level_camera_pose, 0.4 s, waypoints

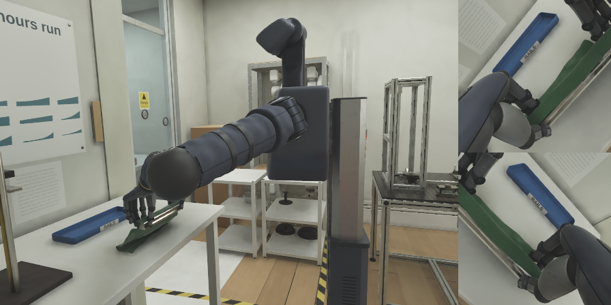R -210 332 1037, -4 100 2, -99 -4 16, 17, tips 19 21 125, 22 56 127, 2 50 127, -12 47 122, -28 49 109. L -277 333 890, -4 100 1, 76 3 -65, 18, tips 18 -21 125, 21 -55 127, 3 -52 128, -12 -48 122, -28 -49 109. Base. Camera 421, -1 14 99, 100 4 0
R448583509496600502401496516017t500500500i500500500m500500500r500500500l500500500 L431583472496600501576503435018t500500500i500500500m500500500r500500500l500500500 B500500500

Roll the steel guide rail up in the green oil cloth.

R451564507496600502401496515002t502548479i496469485m503485491 L435564471496600502575504434003t503448477i498530486m502517491r500501500l500499500
